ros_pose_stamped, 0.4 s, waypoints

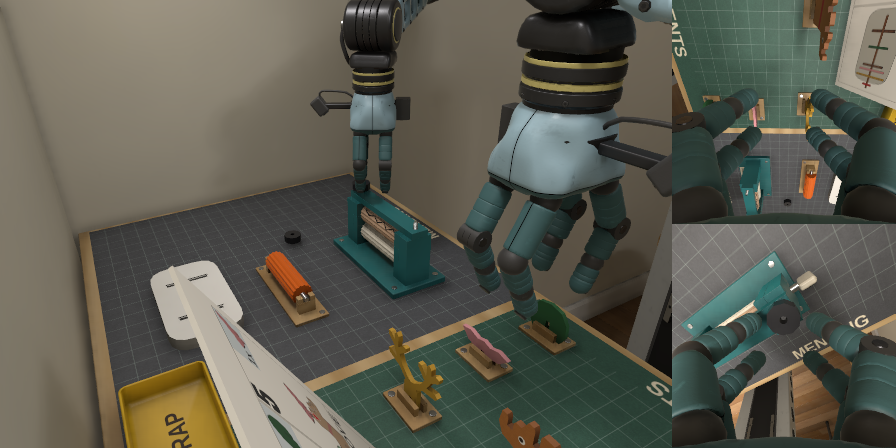R 384 -198 115, 0 0 -100, -24 -97 0, 34, tips 19 -25 131, 19 25 131, -19 25 131, -19 -24 131. L 344 213 194, -1 0 -100, 94 33 0, 40, tips 19 28 131, 19 -28 131, -19 -28 131, -19 28 131. Base. Camera 534 510 411, -11 -88 -46, -99 14 -3
right_pose: {position: {x: 0.3844, y: -0.1976, z: 0.1154}, orientation: {x: -0.993, y: 0.121, z: 0.002, w: 0.001}}
right_gripper: {position: 0.0340}
right_thumb: {thumb_x: 0.0186, thumb_y: -0.0250, thumb_z: 0.1309}
right_index: {index_x: 0.0186, index_y: 0.0252, index_z: 0.1309}
right_middle: {middle_x: -0.0186, middle_y: 0.0250, middle_z: 0.1309}
right_ring: {ring_x: -0.0186, ring_y: -0.0244, ring_z: 0.1312}
left_pose: {position: {x: 0.3443, y: 0.2134, z: 0.1944}, orientation: {x: -0.577, y: -0.817, z: 0.001, w: 0.002}}
left_gripper: {position: 0.0401}
left_thumb: {thumb_x: 0.0186, thumb_y: 0.0284, thumb_z: 0.1310}
left_index: {index_x: 0.0186, index_y: -0.0279, index_z: 0.1309}
left_middle: {middle_x: -0.0186, middle_y: -0.0279, middle_z: 0.1309}
left_ring: {ring_x: -0.0186, ring_y: 0.0279, ring_z: 0.1309}
base: {forward: 0.0000, left: 0.0000, turn_left: 0.000}

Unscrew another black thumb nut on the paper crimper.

right_pose: {position: {x: 0.3841, y: -0.1978, z: 0.1065}, orientation: {x: -0.992, y: 0.122, z: 0.001, w: 0.001}}
right_gripper: {position: 0.0249}
right_thumb: {thumb_x: 0.0186, thumb_y: -0.0200, thumb_z: 0.1309}
right_index: {index_x: 0.0186, index_y: 0.0202, index_z: 0.1309}
right_middle: {middle_x: -0.0186, middle_y: 0.0200, middle_z: 0.1309}
right_ring: {ring_x: -0.0186, ring_y: -0.0194, ring_z: 0.1312}
left_pose: {position: {x: 0.3440, y: 0.2133, z: 0.1945}, orientation: {x: -0.577, y: -0.817, z: 0.001, w: 0.002}}
left_thumb: {thumb_x: 0.0186, thumb_y: 0.0284, thumb_z: 0.1306}
left_index: {index_x: 0.0186, index_y: -0.0276, index_z: 0.1307}
left_middle: {middle_x: -0.0186, middle_y: -0.0275, middle_z: 0.1307}
left_ring: {ring_x: -0.0186, ring_y: 0.0276, ring_z: 0.1307}
base: {forward: -0.0001, left: -0.0001, turn_left: 0.000}
